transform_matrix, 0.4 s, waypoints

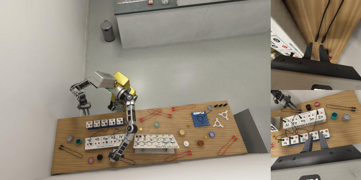R 425 -20 1087, 46 45 -77, 71 -71 1, 23. L 566 385 849, 15 -40 -91, 93 37 0, 23. Base. Camera 372 653 2467, -29 -30 -91, -63 78 -5
right matrix: 0.541 0.705 0.458 0.425 0.545 -0.709 0.448 -0.020 0.641 0.007 -0.768 1.087; gripper: 0.023
left matrix: -0.335 0.930 0.152 0.566 0.842 0.368 -0.395 0.385 -0.423 -0.004 -0.906 0.849; gripper: 0.023
base: 0.000 0.000 0.000

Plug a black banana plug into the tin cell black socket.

right matrix: 0.542 0.704 0.459 0.425 0.543 -0.710 0.448 -0.020 0.641 0.007 -0.767 1.087
left matrix: -0.331 0.931 0.152 0.575 0.843 0.365 -0.395 0.364 -0.423 -0.003 -0.906 0.796
